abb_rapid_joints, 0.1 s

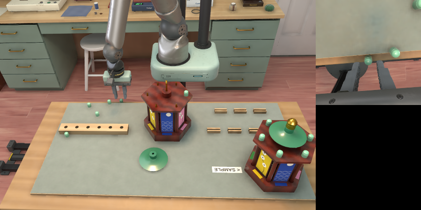R joints 42 21 -3 139 3 19 -48, 275 -232 39, 0 0 -100, 0 -100 0, 30. Torso joints 519. Camera 1188 8 820, -74 -6 -67, -5 100 -4
MoveAbsJ [42.3,21.4,-2.6,139.1,2.9,19.4,-47.5], vmax, fine, tool0;
g_MoveTo 29.8;
Set_torso [518.7];

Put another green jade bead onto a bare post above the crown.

MoveAbsJ [42.6,24.2,-2.2,139.0,3.2,16.7,-47.7], vmax, fine, tool0;
